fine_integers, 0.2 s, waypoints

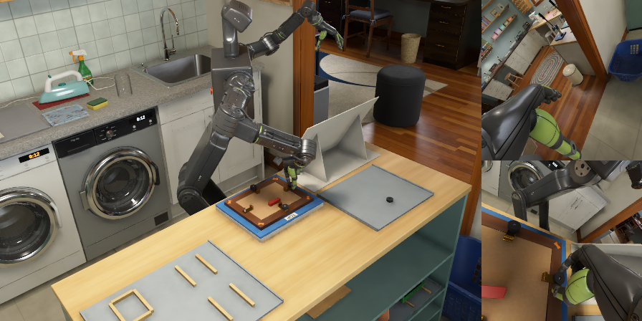R 209 -436 62, 1 0 -100, -26 97 0, 13, tips 15 28 124, 15 67 126, 7 45 63, -10 41 57, -22 40 51. L 508 338 331, 0 0 -100, -100 0 0, 96, tips 15 12 123, 21 -106 124, 4 -106 125, -13 -107 122, -28 -104 102. Base. Camera -5 -1944 1061, 2 86 -50, 100 -5 -6
20865,-43597,6195,-4136,31089,-33,1337,1534,2766,12420,1535,6735,12564,679,4471,6279,-958,4074,5664,-2208,4039,5122,50827,33760,33062,22205,-22197,-20,9600,1504,1198,12309,2111,-10565,12424,396,-10618,12530,-1255,-10691,12154,-2815,-10437,10222,0,0,0

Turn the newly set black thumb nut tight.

20857,-43551,6166,-11184,29364,0,1347,1496,2726,12419,1541,6735,12558,679,4473,6271,-1011,4111,5665,-2177,4017,5117,50849,33762,33051,22202,-22193,-9,9600,1502,1196,12309,2111,-10565,12424,394,-10618,12530,-1256,-10691,12154,-2816,-10436,10223,1,6,-1
